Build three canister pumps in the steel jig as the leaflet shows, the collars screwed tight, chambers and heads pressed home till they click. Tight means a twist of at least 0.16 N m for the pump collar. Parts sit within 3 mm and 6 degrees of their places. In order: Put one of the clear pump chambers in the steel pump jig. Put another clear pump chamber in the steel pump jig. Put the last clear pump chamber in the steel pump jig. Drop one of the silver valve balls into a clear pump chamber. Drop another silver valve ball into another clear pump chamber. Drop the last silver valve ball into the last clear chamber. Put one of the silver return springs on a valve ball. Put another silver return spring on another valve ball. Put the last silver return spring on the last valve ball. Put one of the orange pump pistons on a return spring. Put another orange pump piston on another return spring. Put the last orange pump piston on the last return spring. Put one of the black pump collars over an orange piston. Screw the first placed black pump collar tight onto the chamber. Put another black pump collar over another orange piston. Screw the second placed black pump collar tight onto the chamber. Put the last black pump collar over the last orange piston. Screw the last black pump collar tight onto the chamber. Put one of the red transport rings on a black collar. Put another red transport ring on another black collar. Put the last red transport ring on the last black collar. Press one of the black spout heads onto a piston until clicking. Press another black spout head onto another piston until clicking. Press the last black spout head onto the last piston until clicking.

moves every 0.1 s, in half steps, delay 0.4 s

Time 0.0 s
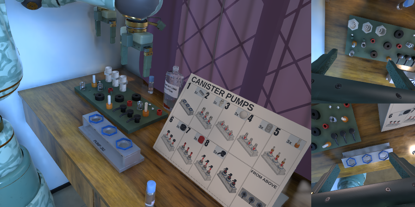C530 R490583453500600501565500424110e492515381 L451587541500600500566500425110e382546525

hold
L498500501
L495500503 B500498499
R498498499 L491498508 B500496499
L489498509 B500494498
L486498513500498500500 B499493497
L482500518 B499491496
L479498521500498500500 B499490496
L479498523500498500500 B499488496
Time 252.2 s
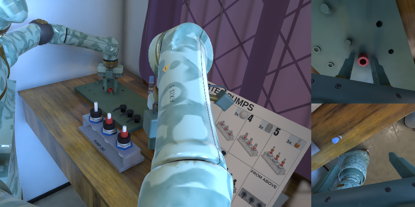C530 R512583341500600501539501408110e504551271 L458646530500600500600500500036e397571496

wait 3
L499488498
L499476498
L500464500
L500456494
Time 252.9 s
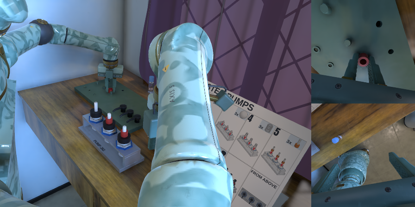C530 R512583341500600501539501408110e504551271 L458646530500600500600500500022e398571496

L498444470500506500500
L498436443500518500500
L498440416500536500500
L499450398499552502500
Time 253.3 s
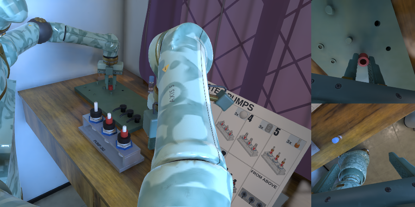C530 R512583341500600501539500408110e504551272 L458641529500600500600500500022e396570496

L499456389499558502500
L499456383498558501500
L498456379498558501500
L498458379499556502500
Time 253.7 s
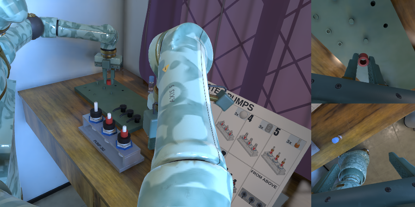C530 R512583341500600501539501408110e504551271 L458629516501600501598499482022e389566496

L499458377499558502500e513478500
L499462377498558501500e525474499
L498468380498560501500e532476499
L498478385498560501500e542478498
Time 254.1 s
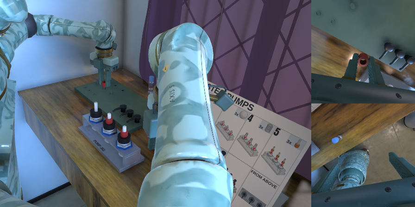C530 R512583341500600501539500408110e504551272 L457619489501600501580500440022e385564496

L499494398498550501500
L498510414498534501500
L499518448498518501500
L500516479
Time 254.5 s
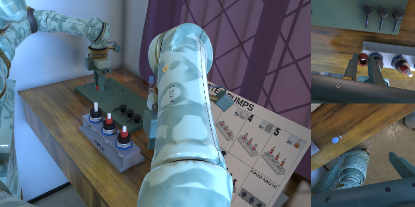C530 R512583341500600501539500408110e504551271 L457612465501600501549500413022e391559495

hold
L500502500
L500500500
hold
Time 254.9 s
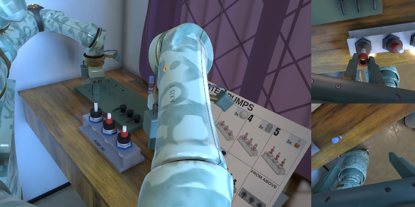C530 R512583340500600501539500408110e504551271 L457615454500600500534500406022e397558495

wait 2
L498500499
L498502501
L498506501
L498510499
L498512499502500501500
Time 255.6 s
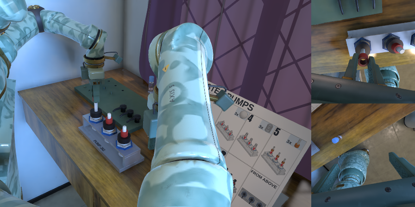C530 R512583341500600501539501408110e504551271 L457615454500600500534500406022e397559495

L500512500
L500510500
L500510500
L498510499
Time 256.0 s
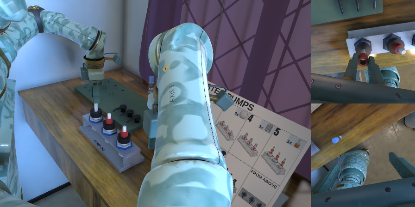C530 R512583341500600501539501408110e504551271 L456617454500600500534500406022e397559495

L498510499
L498510499
L500512500
L500512500
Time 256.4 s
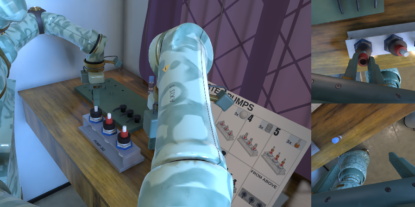C530 R512583341500600501539501408110e504551271 L456619454500600501534501406022e398560495

L500510500
L499510498
L498510499
L500512500
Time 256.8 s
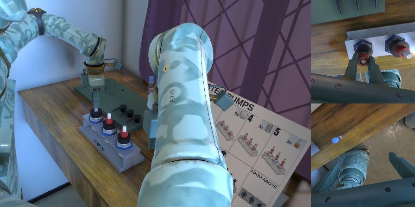C530 R512583341500600501539501408110e504551271 L456622454500600501534501406022e398561495

L500510500500500500511
L498506499
L498502499
hold
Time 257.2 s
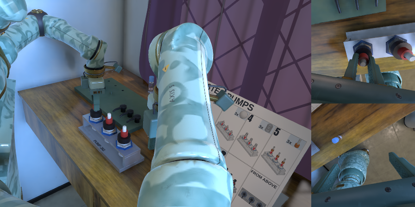C530 R512583341500600501539501408110e504551271 L456624454500600501534501406022e398562495

hold
hold
L500482500
L500464500
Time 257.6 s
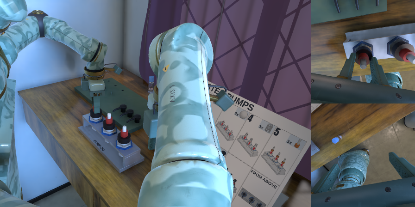C530 R512583341500600501539501408110e504551271 L456626454500600501534501406033e398563495

L500446500
L503438503
L525446522500504500500
L549464546500508500500
L571492565498512499500
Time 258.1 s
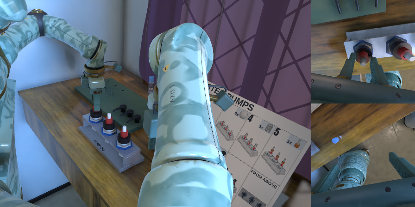C530 R512583341500600501539500408110e504551271 L456622454500600501534501406033e398562495

L579516573498514499506
L582534576500516500500
L579544573502516499500
L567556562502512499500
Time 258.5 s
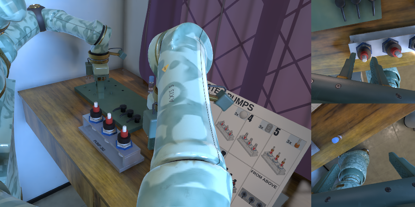C530 R512583340500600501539501408110e504551271 L462612458500600500532500405033e399558494

L553564547501508498500
L529570527
L509568511
L500554500503500497500
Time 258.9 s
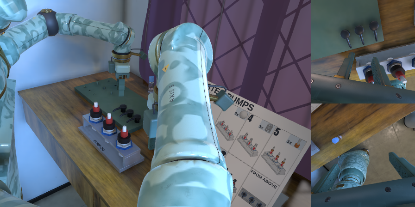C530 R512583341501600501539500408110e504551271 L478617473499600499521499402039e409561493

L499534498
L498516499
hold
hold
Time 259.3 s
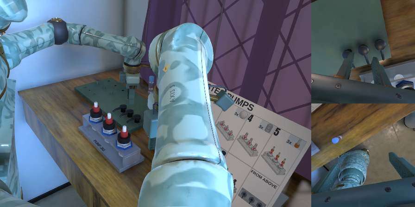C530 R512583341500600501539500408110e504551271 L486631480499600499518499402039e415568492

hold
L501506498
L501514498e504498499
L499528498
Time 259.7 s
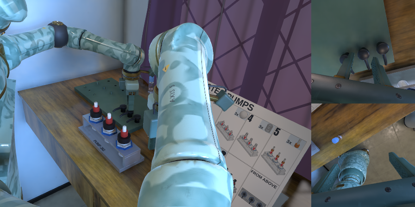C530 R512583341500600501539501408110e504551271 L486636480500600500518500402039e415571492

L498536499
L498532499
L500518500
L500506500500500500500
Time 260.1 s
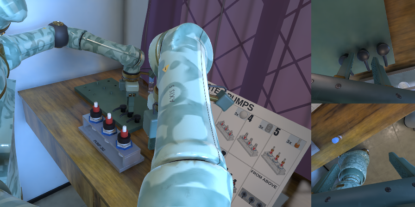C530 R512583341500600501539500408110e504551271 L486638479500600500518500402039e415571492

L498500499
hold
L498498499500500500461
hold
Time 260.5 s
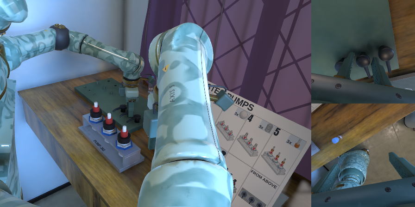C530 R512583341500600501539501408110e504551271 L486644479500600500518500402039e416573492

hold
hold
hold
hold
L500478500
